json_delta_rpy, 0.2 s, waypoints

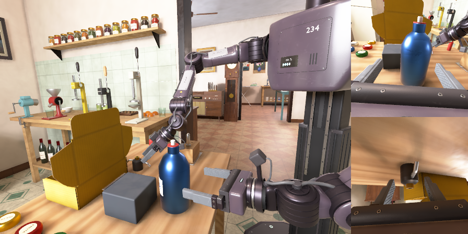R 618 -340 816, 67 -27 -69, 37 93 0, 62. L 586 24 874, 49 -87 -9, -87 -49 -1, 110. Base. Camera 824 367 1126, -45 -87 -19, -89 46 -4

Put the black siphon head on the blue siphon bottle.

{"right": {"position": {"x": 15.4, "y": -6.2, "z": -16.1}}, "left": {"position": {"x": -0.1, "y": -0.2, "z": 0.0}, "rotation": {"roll": -0.1, "pitch": 0.0, "yaw": 0.0}}}
